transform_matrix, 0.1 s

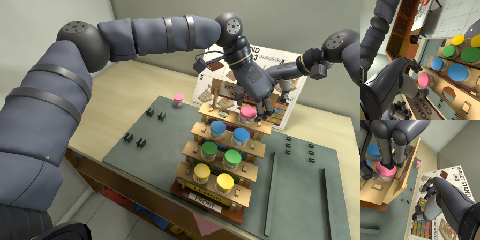R 661 -60 999, 0 0 -100, 26 97 0, 26, tips 16 19 107, 16 75 108, 6 43 74, -10 40 66, -21 39 60. L 548 -13 1029, 24 -15 -96, 55 84 1, 56, tips 15 -11 124, 24 -83 125, 6 -83 125, -10 -41 61, -21 -39 56. Base. Head 22 46. Camera 125 30 1373, 64 26 -72, 38 -93 0
right matrix: -0.966 0.258 0.000 0.661 0.258 0.966 0.002 -0.060 0.000 0.002 -1.000 0.999; gripper: 0.026; thumb: 0.016 0.019 0.107; index: 0.016 0.075 0.108; middle: 0.006 0.043 0.074; ring: -0.010 0.040 0.066; little: -0.021 0.039 0.060
left matrix: -0.799 0.550 0.243 0.548 0.531 0.835 -0.145 -0.013 -0.283 0.013 -0.959 1.029; gripper: 0.056; thumb: 0.015 -0.011 0.124; index: 0.024 -0.083 0.125; middle: 0.006 -0.083 0.125; ring: -0.010 -0.041 0.061; little: -0.021 -0.039 0.056
base: 0.000 0.000 0.000
head: 0.385 0.803

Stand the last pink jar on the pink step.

right matrix: -0.966 0.258 0.001 0.661 0.258 0.966 0.002 -0.060 0.000 0.002 -1.000 1.000
left matrix: -0.804 0.543 0.244 0.546 0.524 0.840 -0.143 -0.008 -0.283 0.013 -0.959 1.059; gripper: 0.059; thumb: 0.015 -0.010 0.124; index: 0.024 -0.084 0.125; middle: 0.006 -0.084 0.125; ring: -0.010 -0.042 0.065; little: -0.021 -0.040 0.058
